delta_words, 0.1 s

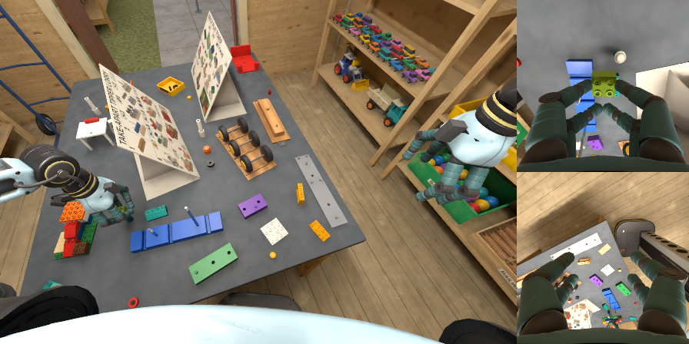R 310 334 217, -8 100 1, -12 0 -99, 76, tips 18 -46 131, 19 46 131, -19 46 131, -19 -46 131. L -368 546 240, 9 100 3, -26 0 97, 26, tips 19 22 131, 19 -20 131, -19 -8 127, -19 8 127. Base. Head 4 56. Camera 1467, 0 83 56, 100 0 0

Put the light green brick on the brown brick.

R right 0 open 1t500500500i500500500m500500500r500500500 L left 63 down 16 near 34 tipnear 1 cw 3 close 15t500491498i501514496m500499501r500502501
